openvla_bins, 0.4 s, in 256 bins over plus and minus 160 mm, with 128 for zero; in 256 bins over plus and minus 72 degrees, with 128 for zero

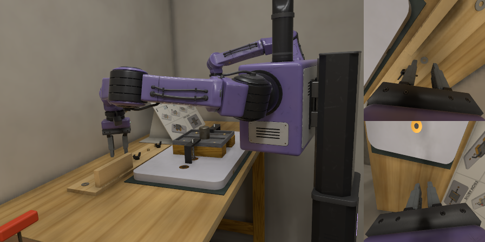R 177 -82 1478, 5 98 19, -100 5 3, 18. L -225 113 1066, 6 98 19, -99 8 -10, 38. Base. Camera 363, -6 -98 -20

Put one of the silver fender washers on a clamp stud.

128 128 128 128 128 128 50 128 128 128 128 128 128 102 128 128 128
